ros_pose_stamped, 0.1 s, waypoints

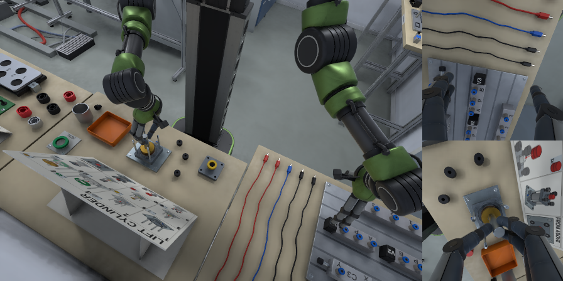R 464 -20 110, 19 -6 -98, 93 -31 19, 6, tips 0 -8 144, 12 15 146, -12 15 146. L 442 594 140, 0 0 -100, -100 0 0, 126, tips 0 75 145, 12 -74 147, -12 -74 147. Base. Camera 807 267 726, -56 -12 -82, -35 93 10
right_pose: {position: {x: 0.4644, y: -0.0197, z: 0.1095}, orientation: {x: 0.806, y: 0.584, z: 0.059, w: 0.078}}
right_gripper: {position: 0.0057}
right_thumb: {thumb_x: 0.0000, thumb_y: -0.0079, thumb_z: 0.1440}
right_index: {index_x: 0.0115, index_y: 0.0151, index_z: 0.1462}
right_middle: {middle_x: -0.0115, middle_y: 0.0147, middle_z: 0.1458}
left_pose: {position: {x: 0.4416, y: 0.5937, z: 0.1396}, orientation: {x: 0.707, y: -0.707, z: 0.000, w: 0.001}}
left_gripper: {position: 0.1261}
left_thumb: {thumb_x: 0.0000, thumb_y: 0.0752, thumb_z: 0.1454}
left_index: {index_x: 0.0115, index_y: -0.0741, index_z: 0.1465}
left_middle: {middle_x: -0.0115, middle_y: -0.0741, middle_z: 0.1465}
base: {forward: 0.0000, left: 0.0000, turn_left: 0.000}

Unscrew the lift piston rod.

right_pose: {position: {x: 0.4663, y: -0.0195, z: 0.1119}, orientation: {x: 0.808, y: 0.582, z: 0.058, w: 0.075}}
right_gripper: {position: 0.0043}
right_thumb: {thumb_x: 0.0000, thumb_y: -0.0085, thumb_z: 0.1435}
left_pose: {position: {x: 0.4415, y: 0.5935, z: 0.1398}, orientation: {x: 0.707, y: -0.707, z: 0.000, w: 0.002}}
base: {forward: -0.0004, left: -0.0004, turn_left: 0.000}
